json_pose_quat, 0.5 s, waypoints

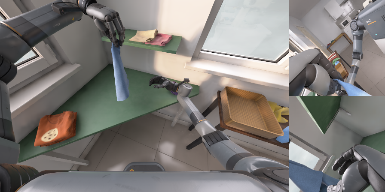R 578 -58 976, -44 88 16, 89 45 0, 34, tips 16 21 123, 26 72 125, 6 72 125, -15 72 121. L 536 111 1235, -13 -34 -93, 45 82 -36, 0, tips 11 -41 123, 23 -45 123, 6 -52 127, -13 -48 121. Base. Head 0 50. Camera 127 0 1398, 64 0 -77, 0 -100 0
{"right": {"position": [0.578, -0.058, 0.976], "rotation": [0.647, -0.339, -0.553, -0.400], "gripper": 0.034, "thumb": [0.016, 0.021, 0.123], "index": [0.026, 0.072, 0.125], "middle": [0.006, 0.072, 0.125], "ring": [-0.015, 0.072, 0.121]}, "left": {"position": [0.536, 0.111, 1.235], "rotation": [0.021, -0.239, -0.953, 0.185], "gripper": 0.000, "thumb": [0.011, -0.041, 0.123], "index": [0.023, -0.045, 0.123], "middle": [0.006, -0.052, 0.127], "ring": [-0.013, -0.048, 0.121]}, "base": [0.000, 0.000, 0.000], "head": [0.001, 0.881]}

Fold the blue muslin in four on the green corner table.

{"right": {"position": [0.574, -0.053, 0.974], "rotation": [0.659, -0.328, -0.553, -0.392], "thumb": [0.016, 0.021, 0.124], "middle": [0.006, 0.073, 0.125]}, "left": {"position": [0.524, 0.112, 1.233], "rotation": [0.041, -0.335, -0.931, 0.138], "thumb": [0.020, -0.068, 0.110], "index": [0.022, -0.032, 0.116], "middle": [0.006, -0.039, 0.120]}}
